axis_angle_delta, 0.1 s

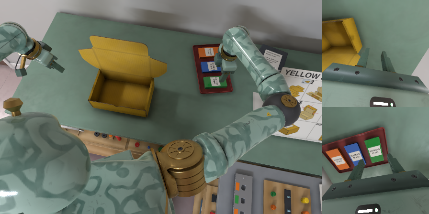R 426 -566 100, 1 1 -100, -97 26 -1, 66. L 604 65 172, 6 -24 -97, 75 66 -11, 35. Base. Camera 15 -166 903, 38 -13 -92, -31 -95 0

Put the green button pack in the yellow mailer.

right position: 0.1 0.0 -2.6; rotation: 0.02 0.06 1.00 0.5
left position: 0.0 0.0 0.0
base: 0.0 0.0 0.0
